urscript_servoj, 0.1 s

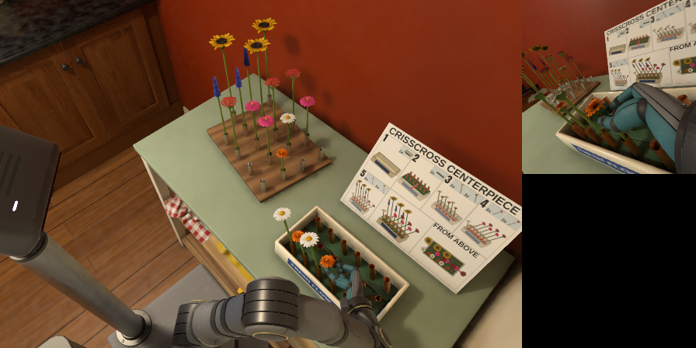R joints 47 28 1 114 67 81 -66, 403 -81 121, -10 91 -41, 100 9 -4, 0, tips 13 32 104, 14 46 106, 5 37 57. Torso joints 540. Base. Camera 47 -222 1017, 38 44 -81, 75 -66 -1
servoj([0.8213, 0.4883, 0.0184, 1.9948, 1.1766, 1.4088, -1.1530])
rq_move(255)
set_thumb([0.013, 0.032, 0.104])
set_index([0.014, 0.046, 0.106])
set_middle([0.005, 0.037, 0.057])
set_torso([0.540])
set_base([0.000, 0.000, 0.0000])

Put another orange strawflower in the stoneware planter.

servoj([0.8215, 0.4940, 0.0183, 1.9928, 1.1769, 1.4075, -1.1566])
